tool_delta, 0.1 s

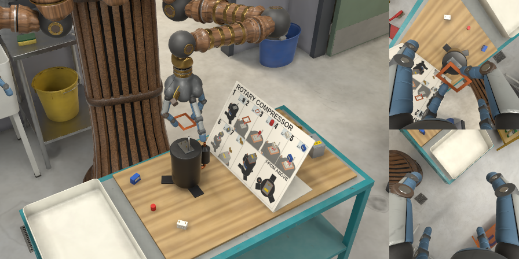R -683 916 1190, 19 96 -21, -80 3 -60, 195, tips 0 -110 179, 109 0 179, 0 109 179, -109 0 179. L -41 1044 1273, 1 100 -4, -85 -1 -52, 50, tips 0 34 178, 117 0 177, 0 -35 179, -115 0 177. Base. Camera 1359, 0 65 76, 100 1 0

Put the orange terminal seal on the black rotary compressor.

R500499500500500500500 L497498530501496500485t500493497i500500499m500511496r500500500 B500500500
